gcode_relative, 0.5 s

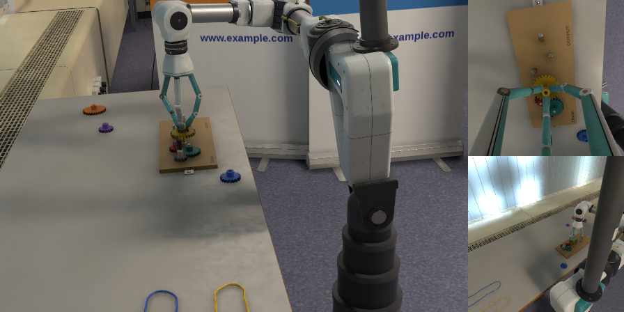R 421 -418 68, 1 2 -100, -82 58 0, 12, tips 0 -12 199, 11 6 198, -11 7 198. Base. Camera 333 1206 720, -3 -91 -42, -100 5 -5

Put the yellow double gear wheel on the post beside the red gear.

G91 G1 X-0.9 Y0.1 Z-17.7 A0.0 B0.0 C0.0 S0.0
